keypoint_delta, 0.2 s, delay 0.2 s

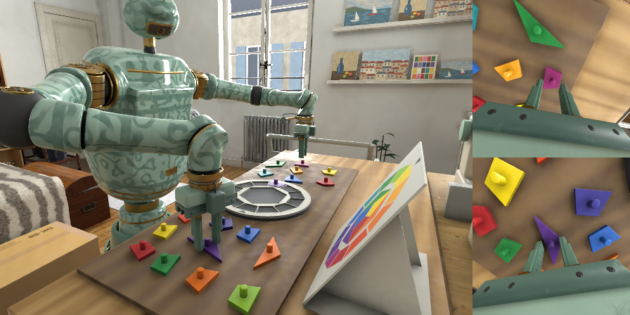R -61 314 514, 0 100 0, 79 0 61, 32. L 263 284 1095, 0 100 -1, 46 1 89, 32. Base. Camera 1143, 0 26 96, 100 1 0

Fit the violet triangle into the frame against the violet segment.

R500500500525500519474500480 L500500500 B500500500
